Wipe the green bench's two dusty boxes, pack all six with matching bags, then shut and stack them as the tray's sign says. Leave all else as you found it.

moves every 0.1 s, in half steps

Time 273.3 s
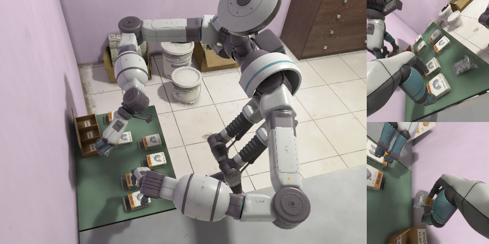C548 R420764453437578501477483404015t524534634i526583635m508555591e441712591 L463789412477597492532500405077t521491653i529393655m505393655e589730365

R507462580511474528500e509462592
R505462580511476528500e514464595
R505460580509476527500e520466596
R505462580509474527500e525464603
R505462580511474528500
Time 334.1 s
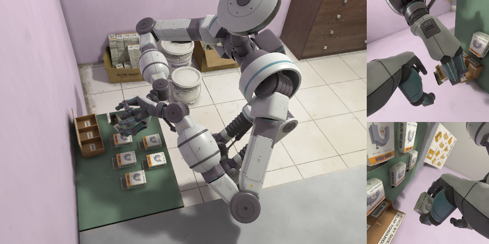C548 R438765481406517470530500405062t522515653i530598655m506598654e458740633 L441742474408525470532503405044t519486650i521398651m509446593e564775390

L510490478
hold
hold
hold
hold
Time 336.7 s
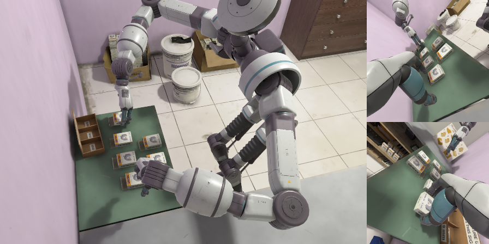C548 R430796523477597493527499404062t521516653i530598655m506598654e464711654 L465778415474597494526501404051t521491653i521393654m509446593e590738367

R498556511t501509500i500495500m500497500
R502534502t500502500i500499500m500499500
Rt500499500i500501500m500501500
hold
Rt500499500i500501500m500501500
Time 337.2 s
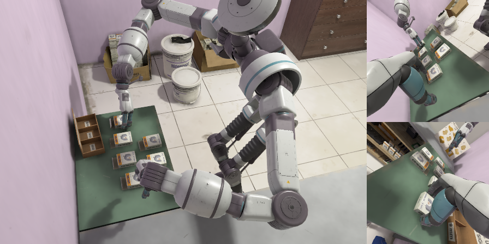C548 R430802523477597493526499404066t521513653i530600655m506600655e464714654 L466779414476597493526500403051t521491653i521393654m509446593e589738367

Ri500501500m500501500
Rt500497500i500504500m500504500
Rt500493500i500508500m500508500
Rt500495500i500506500
Rt500498500m500504500
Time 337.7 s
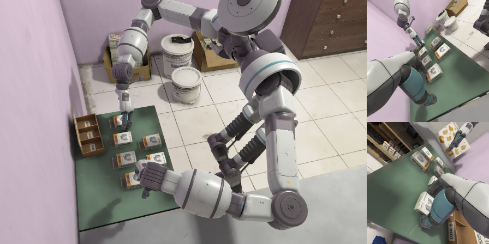C548 R430802523477597493526500404079t521508653i530607655m505607655e464714654 L466779414476597493526500403051t521491653i521393654m509446593e589738367

hold
hold
hold
hold
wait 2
L498500500
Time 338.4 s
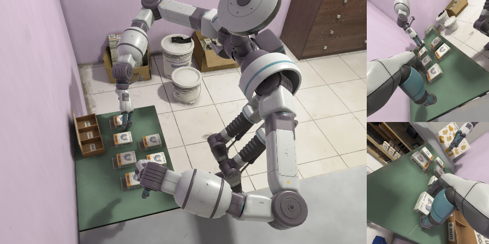C548 R430802523477597493526500404079t521508653i530607655m505607655e464714654 L466779414476597493526500403051t521491653i521393654m509446593e589738367

hold
L498502500
hold
hold
hold
R498466498
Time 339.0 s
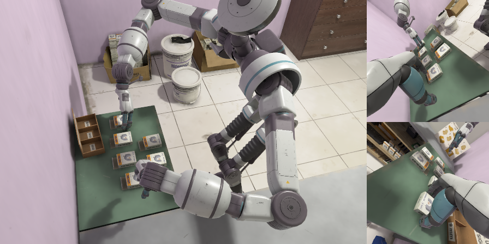C548 R430802523477597493526500404079t521508653i530607655m505607655e464714654 L465779414476597493526500403051t521491653i521393654m509446593e588738367

R491438494t500499500i500502500m500501500
R458432473499498504500t500496500i500505500m500505500e484474481
R426454451499494506500t500492500i500508500m500508500e464484452
R400470435499492506500i500507500m500507500e452496428
R393480431497492507500e453506421
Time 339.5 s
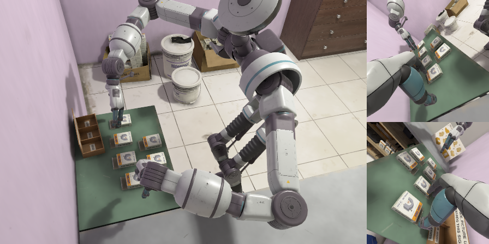C548 R417789515474596492530500405093t521502653i530615655m505615655e459710646 L465779414476597493526500403051t521491653i521393654m509446593e588738367

R394484432498492509500e457510421
R398482436498494511500e458510416
R412486445498494509500e466508427
R431490456497496507500
R461494475
